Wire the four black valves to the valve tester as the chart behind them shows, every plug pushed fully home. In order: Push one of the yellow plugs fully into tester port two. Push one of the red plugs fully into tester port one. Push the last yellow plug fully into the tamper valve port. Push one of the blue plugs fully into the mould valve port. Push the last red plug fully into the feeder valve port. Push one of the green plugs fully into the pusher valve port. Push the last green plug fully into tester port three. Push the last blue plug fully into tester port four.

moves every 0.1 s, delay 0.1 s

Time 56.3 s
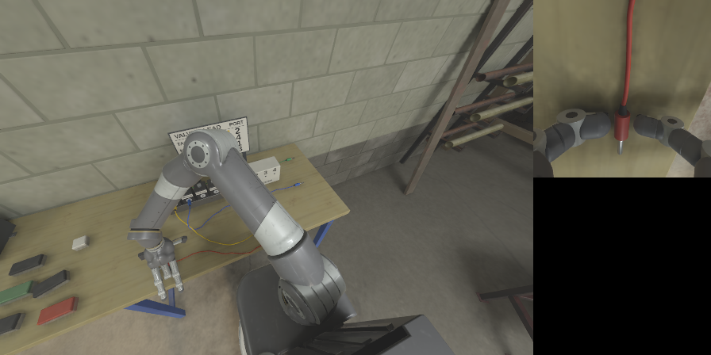C548 R396706307492599488547493412020t500477656i530625657m500520660r470625657e469568331

Rt500496502m500495500
R502506499m500495500
Rm500496501
Rm500496501
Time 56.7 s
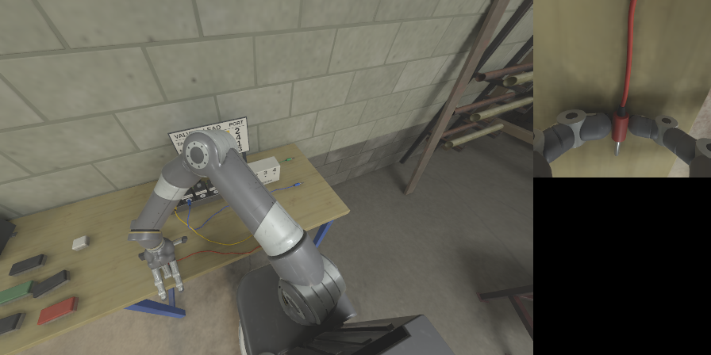C548 R396706307492599489547494412015t500476655i530625657m500515659r470625657e469568331

Rm500496501
R501505500m500496501
R501502500t500502502i500499501m500497499r500499501
R501498500t500509498i500496503m500488493r500494505
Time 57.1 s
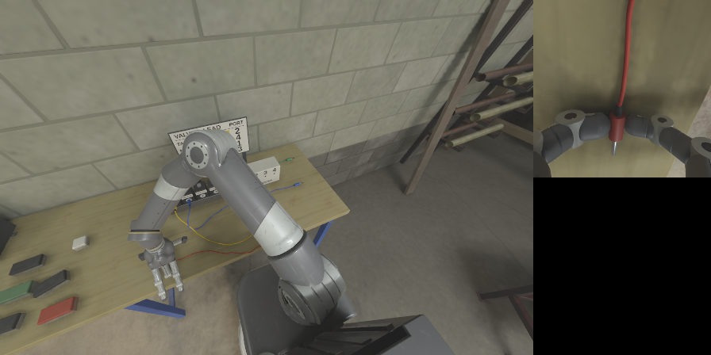C548 R396706306492599489547493412012t500476656i530625657m500512660r470625657e469567331

R501491501t500515494i500493506m500480486r500493506
R501484500t500516492i500493506m500478484r500492506
R500479500t500517492i500492506m500476485r500492506
R500480500i500492506r500492506
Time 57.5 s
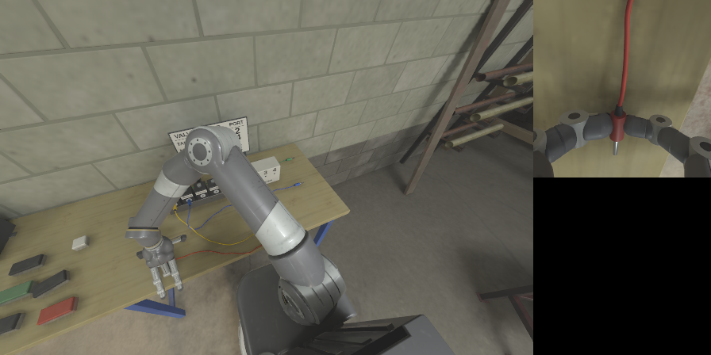C548 R397700306492599488547493412008t500479656i530617664m500511658r470616664e472564331

R500488500i500492506r500492505
Ri500492505m500475484r500492505
Ri500492505r500492505
Rr500492505
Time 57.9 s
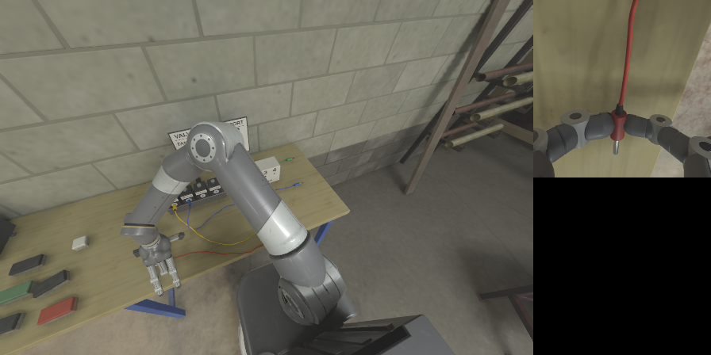C548 R397697306493599488547493412008t500480657i530606671m500511659r470606670e474562330

Ri500494503r500492505
Ri500495503r500492504
Ri500514491r500515490
Ri500515490r500515491
